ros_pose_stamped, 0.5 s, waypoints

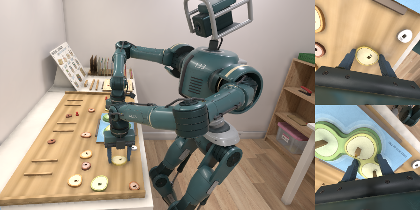R 408 -123 47, 0 0 -100, -57 82 0, 52. L 452 94 21, 0 0 -100, -99 13 0, 62. Base. Camera 618 745 574, -39 -82 -42, -92 39 9
right_pose: {position: {x: 0.4082, y: -0.1225, z: 0.0472}, orientation: {x: -0.299, y: 0.954, z: 0.002, w: 0.001}}
right_gripper: {position: 0.0519}
left_pose: {position: {x: 0.4524, y: 0.0936, z: 0.0210}, orientation: {x: -0.659, y: 0.752, z: 0.001, w: 0.001}}
left_gripper: {position: 0.0616}
base: {forward: 0.0000, left: 0.0000, turn_left: 0.000}

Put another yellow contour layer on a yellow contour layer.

right_pose: {position: {x: 0.4082, y: -0.1280, z: 0.0681}, orientation: {x: -0.298, y: 0.955, z: 0.004, w: 0.000}}
right_gripper: {position: 0.0751}
left_pose: {position: {x: 0.4510, y: 0.0810, z: 0.0360}, orientation: {x: -0.631, y: 0.776, z: 0.001, w: 0.001}}
left_gripper: {position: 0.0503}
